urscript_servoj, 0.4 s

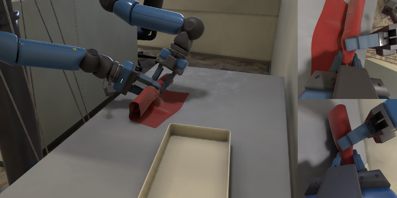R joints -43 -16 90 -63 -30 -5, 441 -18 52, 87 19 -46, 48 -8 87, 36. L joints -16 24 58 23 -105 -78, 448 21 51, -47 -26 -84, -89 16 44, 33. Torso joints 773. Base. Camera 631 -904 428, -20 89 -41, 98 22 -1
servoj([-0.7451, -0.2880, 1.5780, -1.0937, -0.5247, -0.0886]) # right
rq_move(157) # right
servoj([-0.2806, 0.4192, 1.0128, 0.4064, -1.8265, -1.3585]) # left
rq_move(166) # left
set_torso([0.773])
set_base([0.000, 0.000, 0.0000])

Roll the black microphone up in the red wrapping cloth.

servoj([-0.6148, -0.2576, 1.7266, -0.3246, -0.7185, -0.7542]) # right
rq_move(184) # right
servoj([-0.2889, 0.2826, 1.2605, 0.3813, -1.7495, -1.3799]) # left
rq_move(98) # left
